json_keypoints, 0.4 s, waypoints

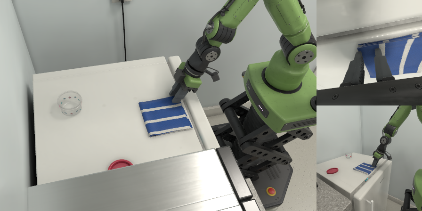R 434 -16 25, 38 0 -93, 0 100 0, 24. Camera 744 668 882, -22 -59 -78, -96 26 7
{"arm": {"points": [389.3, -16.3, 135.8, 434.3, -38.2, 24.5, 434.4, 5.8, 24.6]}}

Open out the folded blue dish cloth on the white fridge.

{"arm": {"points": [388.5, -15.9, 130.5, 433.7, -37.9, 19.4, 433.8, 6.1, 19.4]}}
